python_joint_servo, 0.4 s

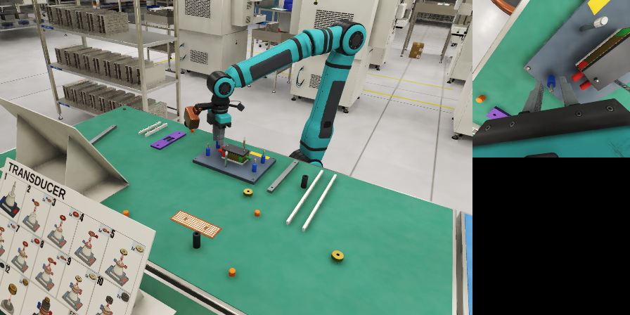R joints 57 -13 124 0 69 -7, 298 -374 852, 0 -1 -100, 77 63 0, 33. Camera 1453 -149 1460, -86 -11 -50, -16 99 6
arm.servo_j([1.003, -0.225, 2.161, -0.002, 1.199, -0.117])
arm.gripper.move(0.033)

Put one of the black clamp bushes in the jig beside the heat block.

arm.servo_j([0.910, -0.287, 2.107, -0.003, 1.314, -0.122])
